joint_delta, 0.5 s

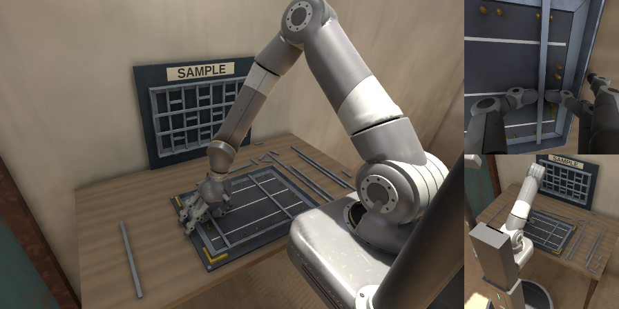R joints 2 46 26 120 -38 19 -48, 473 210 16, -1 17 -98, -3 98 17, 11, tips 0 -19 156, 30 95 176, 0 16 160, -30 95 176. Torso joints 809. Base. Camera -110 457 680, 74 -41 -53, -47 -88 3

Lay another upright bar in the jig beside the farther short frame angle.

R502485509505503513499510t500493502i500518490m500504500r500518490 B500500500
